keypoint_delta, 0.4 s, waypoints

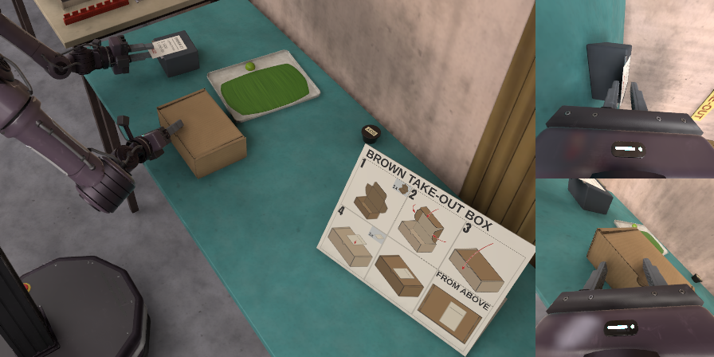R -275 1185 1179, 46 27 85, 77 -60 -22, 65. L -372 1174 1509, 90 14 42, 13 -99 6, 20. Base. Camera 1254, 0 77 64, 100 0 0

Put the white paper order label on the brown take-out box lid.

R502500500500499499494505502 L500500499498520501503480504 B500500500
